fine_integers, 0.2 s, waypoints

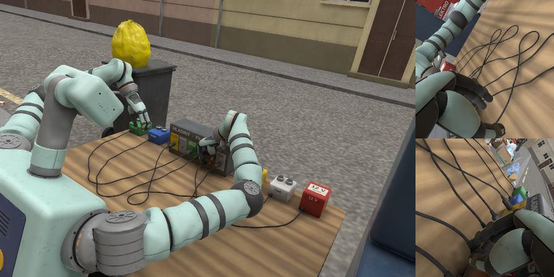R 645 -81 56, 13 0 -99, -4 100 0, 8, tips 15 28 104, 24 47 106, 6 50 105. L 537 144 148, 15 -1 -99, 8 100 0, 32, tips 13 -17 105, 21 -62 105, 5 -62 106. Base. Camera -136 -577 575, 76 49 -42, 57 -81 10
64538,-8127,5564,-618,30134,7,797,1486,2778,10375,2386,4665,10608,569,5004,10550,53662,14437,14837,1208,29866,-35,3186,1289,-1722,10451,2054,-6182,10513,511,-6154,10564,0,0,0

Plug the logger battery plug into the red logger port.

64504,-8179,5525,-596,30126,-15,0,1476,4771,9624,1732,3424,10122,446,3928,10016,53609,14423,14888,1210,29857,-14,3216,1325,-1668,10451,2050,-6253,10530,509,-6236,10561,-12,3,0
